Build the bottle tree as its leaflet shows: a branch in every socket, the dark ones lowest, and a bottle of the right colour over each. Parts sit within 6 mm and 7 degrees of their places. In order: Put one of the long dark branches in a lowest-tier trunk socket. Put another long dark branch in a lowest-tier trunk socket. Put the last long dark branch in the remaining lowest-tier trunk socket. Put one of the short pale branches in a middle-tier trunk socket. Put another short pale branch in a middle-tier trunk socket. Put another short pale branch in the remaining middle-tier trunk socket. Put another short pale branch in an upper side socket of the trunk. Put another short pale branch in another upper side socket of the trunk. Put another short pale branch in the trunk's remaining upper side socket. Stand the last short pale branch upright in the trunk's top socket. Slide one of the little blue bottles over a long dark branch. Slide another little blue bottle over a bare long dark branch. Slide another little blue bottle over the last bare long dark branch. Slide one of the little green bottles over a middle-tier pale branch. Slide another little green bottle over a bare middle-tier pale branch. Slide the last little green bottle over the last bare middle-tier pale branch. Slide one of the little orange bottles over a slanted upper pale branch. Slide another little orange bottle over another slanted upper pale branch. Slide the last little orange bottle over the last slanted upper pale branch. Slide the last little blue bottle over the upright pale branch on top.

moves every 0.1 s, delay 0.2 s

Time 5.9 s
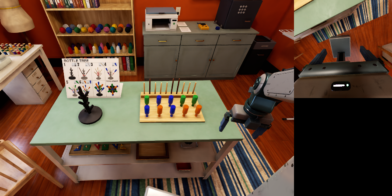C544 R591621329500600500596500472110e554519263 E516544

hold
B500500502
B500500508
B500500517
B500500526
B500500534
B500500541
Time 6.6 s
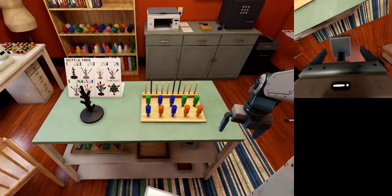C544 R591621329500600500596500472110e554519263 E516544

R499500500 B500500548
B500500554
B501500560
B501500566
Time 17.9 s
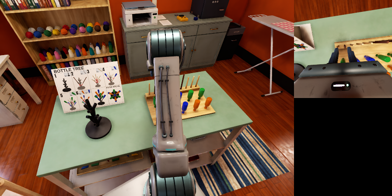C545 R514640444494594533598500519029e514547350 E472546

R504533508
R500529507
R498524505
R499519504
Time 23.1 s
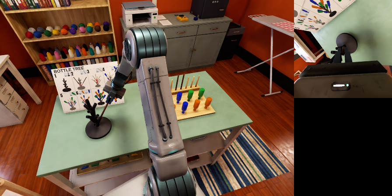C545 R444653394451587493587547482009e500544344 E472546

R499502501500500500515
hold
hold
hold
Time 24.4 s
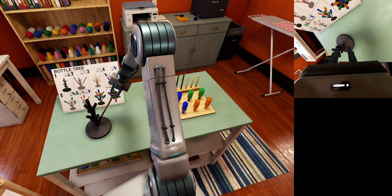C545 R456642399452587494587547484028e506539340 E472546

R552495525510494495500
R551496525510494495500
R552497525509494495500
R552497526509494494500
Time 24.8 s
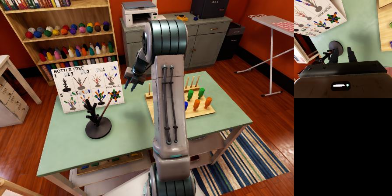C545 R477639409458591502590543497028e513538339 E472546

R551498527509494495500
R551500527510494495500
R551501527510495495500
R551503527510495494500
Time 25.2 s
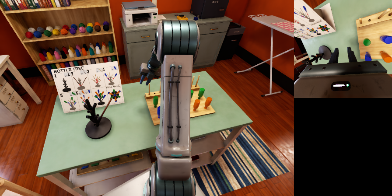C545 R499637419464592511593535510028e520539341 E472546

R550505528510494494500
R550507529510494495500
R550508529509494495500
R550509528509494495500
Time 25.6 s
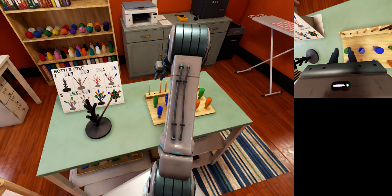C545 R521637430469593522594525523028e529542344 E472546

R549510528510495495500
R549511529510495495500
R548513529510494495500
R544514527509495495500
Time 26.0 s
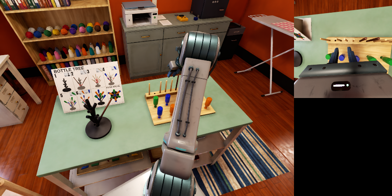C545 R543640442473591532593515534028e539550350 E472546

R538513524508496496500
R529511519505497497500
R520511514503499498500
R510508509
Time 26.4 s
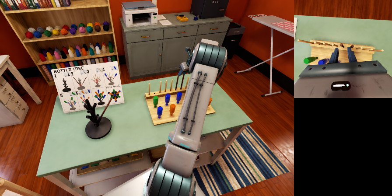C545 R562645453476588542590504543028e550561355 E472546

R504504504501500500500
hold
hold
R499502502
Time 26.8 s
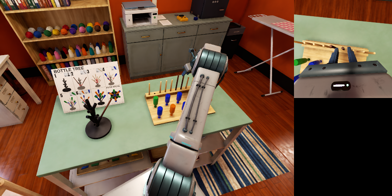C545 R568648457477587544590501544028e553566357 E472546

hold
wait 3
R497512505
R495522508
R495527509e501507504
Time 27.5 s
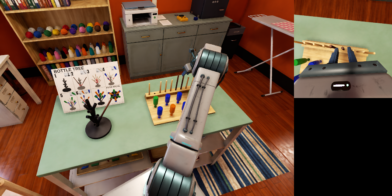C545 R568648457477587545590501544028e553566357 E472546

R497524508
R498518506
R499512504500500500472
R499507503
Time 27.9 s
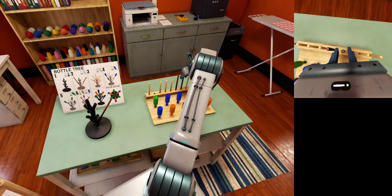C545 R566657460477587544590501544028e552572361 E472546

hold
hold
R499494502
R500483502
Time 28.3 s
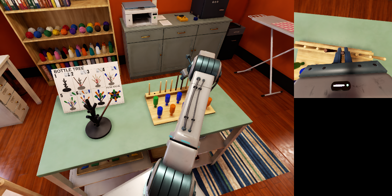C545 R566660461477587545590501544009e553574362 E472546

R500471502
R499465499
R490467488499500499500
R479472476498499498500
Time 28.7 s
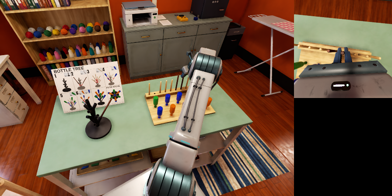C545 R566653460477587545590501544009e551571360 E472546

R468477469498498497500
R462481468497496497500
R458484469496496496500
R455485472496496495500
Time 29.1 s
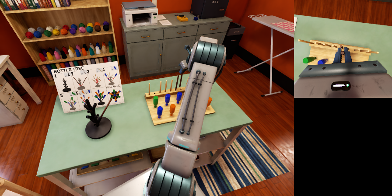C545 R558640451479588543589499545009e545555352 E472546

R451486475496495495500
R450488478495495495500
R449490482495496495500
R447491485496496495500
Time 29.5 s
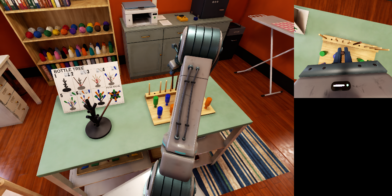C545 R539633438482591538586496551009e533542342 E472546

R446493487496496496500
R445494488496495496500
R445495490496495495500
R444496491496496495500
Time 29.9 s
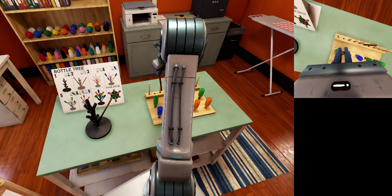C545 R517628430487594531582493556009e520536337 E472546

R444497493496496495500
R444499493496496495500
R444500493496495496500
R443500493496495496500
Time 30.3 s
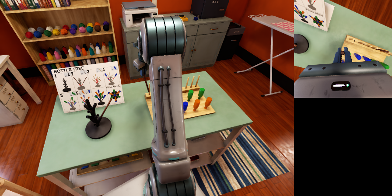C545 R493626426492596525578490562009e508535335 E472546

R444501493496496495500
R444502492496496495500
R444503491497496495500
R444503491497495495500
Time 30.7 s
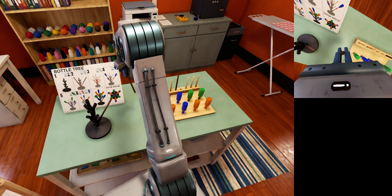C545 R469625422497598519573489568009e496539337 E472546

R444504490496495496500
R445505490496496496500
R446506489497496495500
R445507487497496495500
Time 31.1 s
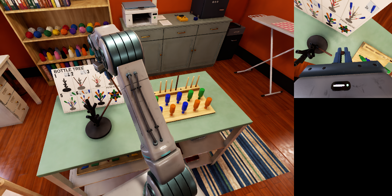C545 R446626417503599514567488573009e484546339 E472546

R446508485496496495500
R447510483496495495500
R447512482496495496500
R447513480497496496500
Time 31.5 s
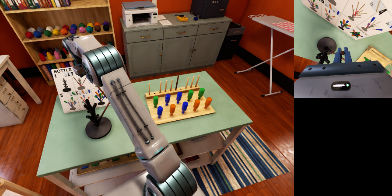C545 R423628411510599509562487578009e469557341 E472546

R450517478497496496500
R453520477497496496500
R464524479497496496500
R476527482
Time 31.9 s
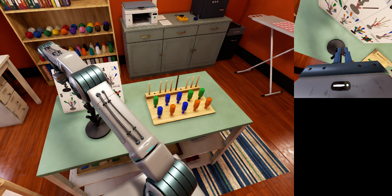C545 R401633401516599505556487582009e455575341 E472546

R489523488499499499500
R498517494499499499500
R499510500
R498504502
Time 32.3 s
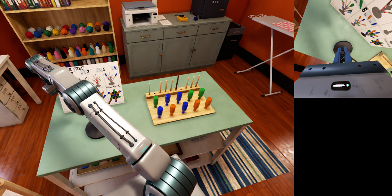C545 R392643392520598503552487584009e447585339 E472546

hold
hold
R502502501499501500507
R507503499
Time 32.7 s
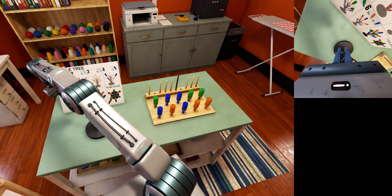C545 R392646391521598503551487585009e447583338 E472546

R507504499
R505506499
R503508500
R503508500
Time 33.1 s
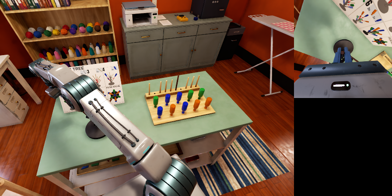C545 R395646390520598502552488585009e449579338 E472546

R503506501
R501504501
R500503502
R499503502
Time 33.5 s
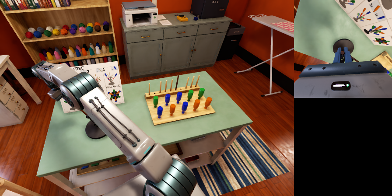C545 R397649389521598502552488585009e450576337 E472546

R500504501
R501505500
R504509499
R508514498
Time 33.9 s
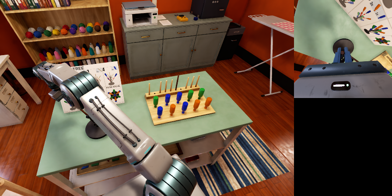C545 R398650389521598502552488585009e451575337 E472546

R511518497
R512518497
R508514498
hold
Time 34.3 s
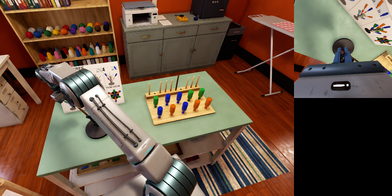C545 R400653388520598502552487585010e452572336 E472546

R502507501
hold
R501504501499500500490
R497499503
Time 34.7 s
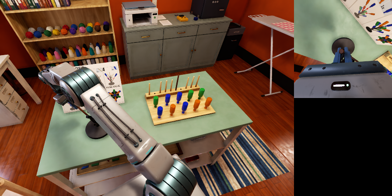C545 R402655387520598502552487585010e453571336 E472546

R492494505
R487488507
R486487506
R489490505
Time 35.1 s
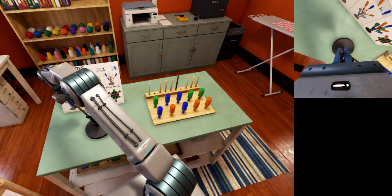C545 R400653388520598502552488585009e452572337 E472546

R493494505
hold
hold
R498501502
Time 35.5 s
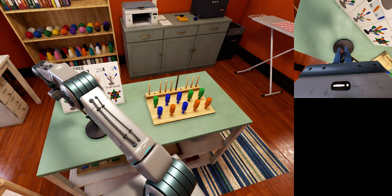C545 R397648389520598502552488585009e450576337 E472546

hold
R499503501500500500507
R503509499
R507514498
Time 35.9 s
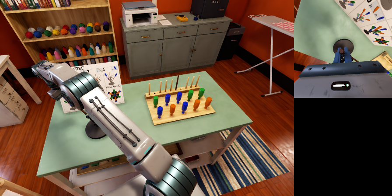C545 R397648389520598502552488585009e450576337 E472546

R507513499
R504509500
R501505501
R499503501500500499500
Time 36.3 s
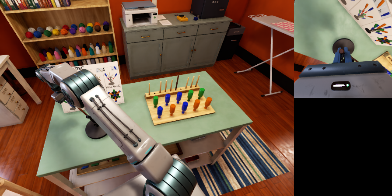C545 R400653388520598502552488585009e451573337 E472546

R499501502
hold
hold
R500503502
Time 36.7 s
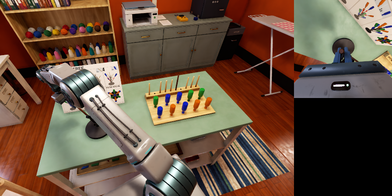C545 R400653388521598502552487585009e452573337 E472546

R501505501
R501505501
R500504501
R500503501
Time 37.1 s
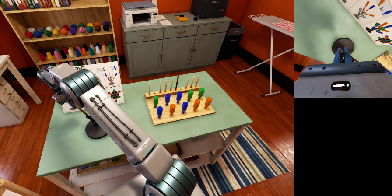C545 R401654387521598502552487585009e452572337 E472546

R500503501
R501504501
R501505501
R504509500
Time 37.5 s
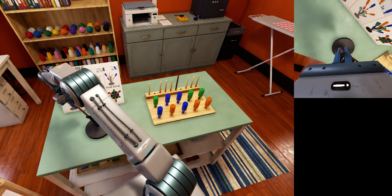C545 R401655387521598502552487585009e452572336 E472546

R508513498
R509514497
R508512498
R505508499
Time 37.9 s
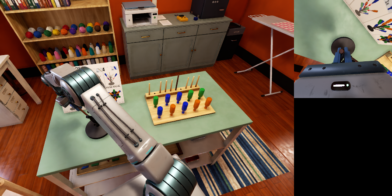C545 R404659386521598502552487585009e453571336 E472546

hold
R499502501
hold
hold
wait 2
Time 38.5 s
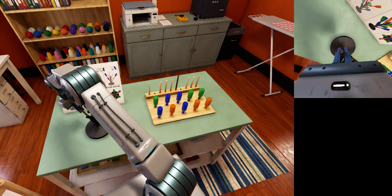C545 R406661385521598502552487585009e454569336 E472546

hold
hold
R498502501500500499515
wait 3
R498497502
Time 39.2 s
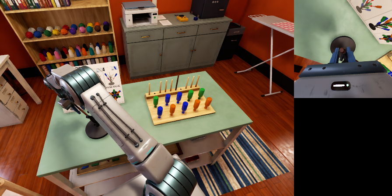C545 R406661385521598502551487585024e453569336 E472546

R494489503
R489481504
R486476505
R485473506
R484470506
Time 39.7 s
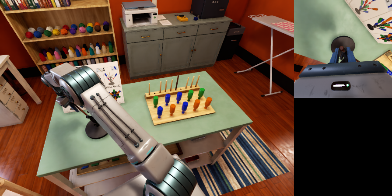C545 R404656386521598502552487585024e453569336 E472546

R495474509500501500504
R517484515501503501500
R537493521503508501500
R547498523505512501500
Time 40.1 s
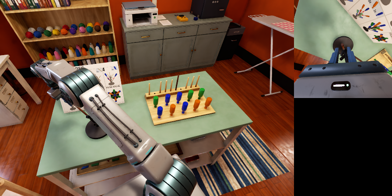C545 R400644388521598502552487584028e452570336 E472546

R548500522507514502500
R548500522507516502500
R549500522507517502500
R548501523507517502500
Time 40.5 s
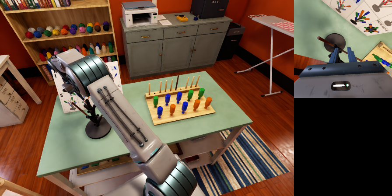C545 R418642396520598506565483574028e462559336 E472546

R548500522508517501500
R548499522508517501500
R549498522507517502500
R549498522507517502500
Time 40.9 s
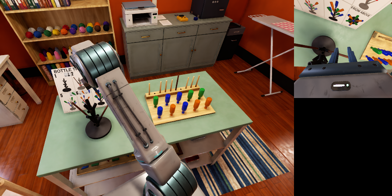C545 R439642405519597512582478553028e471550335 E472546

R549497522507517502500
R548497522507516502500
R548496523508516502500
R549497523508517501500
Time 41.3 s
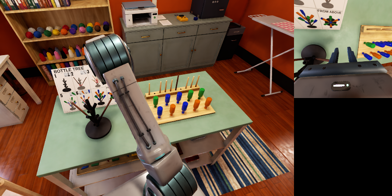C545 R460640414520597517593476528028e478546335 E472546

R548497523507517501500
R549499523507517502500
R549501524508516502500
R549502523507516502500
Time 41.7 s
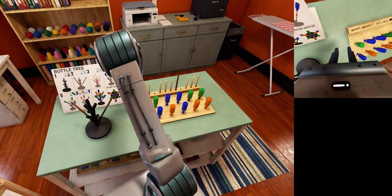C545 R481638423522595523597477501028e484544337 E472546

R548504523507517502500
R549505523508517501500
R549506523508517501500
R548506523508517502500
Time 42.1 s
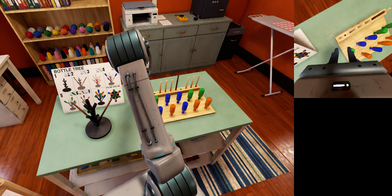C545 R503639433525593527595482475028e489546342 E472546

R549507523507516502500
R550507522507516502500
R549508522508517502500
R549509522508517502500
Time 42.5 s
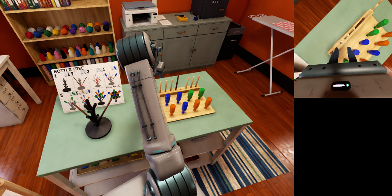C545 R524641442530591530586488450028e494551349 E472546

R545509520507514501500
R540509518505511501500
R530509514503508501500
R521508511502504500500
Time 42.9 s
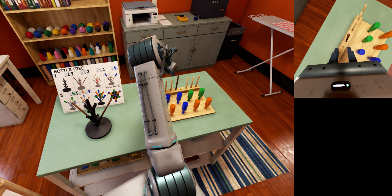C546 R545644450535588532572497430028e501558358 E472546

R511506507501502500500
R504503504
hold
hold
